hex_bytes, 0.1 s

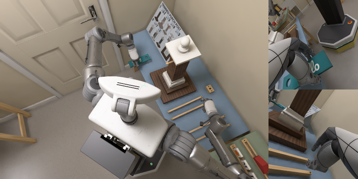R 393 1229 351, -3 93 37, -7 -37 92, 18, tips 15 27 134, 16 75 135, 7 47 80, -11 43 71. L -98 1299 751, 4 100 3, -40 -1 92, 53, tips 13 -15 134, 26 -84 135, 7 -85 135, -11 -46 60. Base. Camera 1997, -7 93 36, 100 8 0

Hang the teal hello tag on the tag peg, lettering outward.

800800800800800800D518008008008008008008008008008008008007B773476C8236EA7FBA14800800800800800800800800800800800800800800800
